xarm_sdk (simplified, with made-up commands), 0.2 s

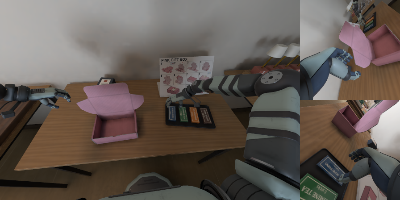R 527 -213 900, 0 0 -100, 22 98 0, 67, tips 13 0 104, 18 79 105, 3 79 105, -11 80 103. L 499 379 1053, 11 -18 -98, -49 85 -21, 44, tips 13 -11 104, 18 -68 105, 3 -68 105, -10 -69 102. Base. Camera 132 -8 1456, 64 -7 -76, -11 -99 0
right.set_servo_cartesian([527.4, -212.6, 900.3, 179.8, 0.2, 167.3])
right.set_gripper_position(706)
right.move_thumb(12.6, -0.5, 104.5)
right.move_index(17.8, 79.1, 105.2)
right.move_middle(3.4, 79.1, 105.3)
right.move_ring(-10.6, 79.8, 102.6)
left.set_servo_cartesian([499.0, 378.5, 1053.1, -167.8, 0.6, -150.0])
left.set_gripper_position(468)
left.move_thumb(12.7, -11.1, 104.1)
left.move_index(18.0, -68.0, 105.0)
left.move_middle(3.2, -68.1, 105.0)
left.move_ring(-10.3, -68.6, 102.4)
base.move(0.0, 0.0, 0.0)

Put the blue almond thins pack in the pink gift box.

right.set_servo_cartesian([526.1, -213.6, 879.8, 179.8, 0.1, 167.3])
right.set_gripper_position(707)
right.move_thumb(12.7, 0.4, 104.4)
right.move_index(17.8, 79.3, 105.2)
right.move_middle(3.4, 79.5, 105.2)
right.move_ring(-10.6, 79.9, 102.5)
left.set_servo_cartesian([498.9, 378.7, 1053.1, -167.8, 0.6, -150.0])
left.set_gripper_position(471)
left.move_thumb(12.8, -11.6, 104.1)
left.move_index(18.0, -68.2, 105.0)
left.move_middle(3.3, -68.1, 105.0)
left.move_ring(-10.3, -68.7, 102.5)
base.move(0.0, 0.1, 0.0)
